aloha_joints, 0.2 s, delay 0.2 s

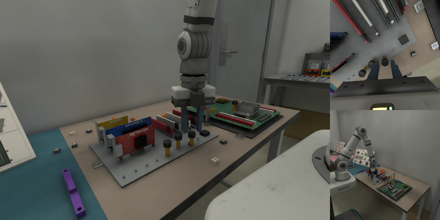R joints 4 29 135 1 16 17, 423 -27 61, 0 1 -100, -39 -92 -1, 32. Torso joints 514. Base. Camera 83 274 268, 81 -50 -32, -54 -84 -3
[0.078, 0.504, 2.362, 0.023, 0.273, 0.296, 0.29, 0.514, 0.000, 0.000, 0.000]

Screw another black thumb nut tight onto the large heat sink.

[0.078, 0.547, 2.359, 0.027, 0.231, 0.292, 0.29, 0.514, 0.000, 0.000, 0.000]
